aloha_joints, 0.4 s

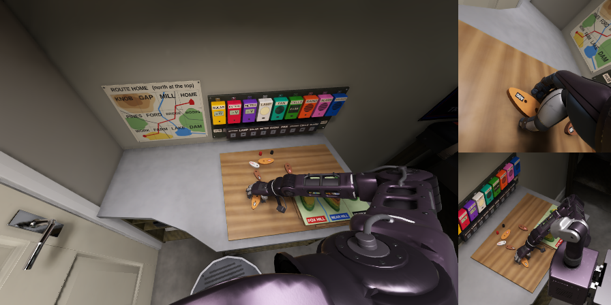R joints 39 69 -88 107 55 -17 -1, 358 -223 25, 0 0 -100, 64 77 0, 47, tips 13 10 105, 18 69 106, 4 69 105, -11 70 102, -23 71 92. Torso joints 785. Base. Head -17 50. Camera 124 -26 682, 62 -19 -77, -29 -96 0
[0.682, 1.210, -1.533, 1.870, 0.960, -0.294, -0.021, 0.58, 0.013, 0.010, 0.105, 0.018, 0.069, 0.106, 0.004, 0.069, 0.105, -0.011, 0.070, 0.102, -0.023, 0.071, 0.092, 0.785, 0.000, 0.000, 0.000, -0.297, 0.871]

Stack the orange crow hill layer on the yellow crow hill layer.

[0.683, 1.208, -1.534, 1.867, 0.962, -0.293, -0.023, 0.42, 0.013, 0.016, 0.105, 0.018, 0.061, 0.106, 0.004, 0.062, 0.105, -0.011, 0.062, 0.102, -0.023, 0.065, 0.092, 0.785, 0.000, 0.000, 0.000, -0.296, 0.871]
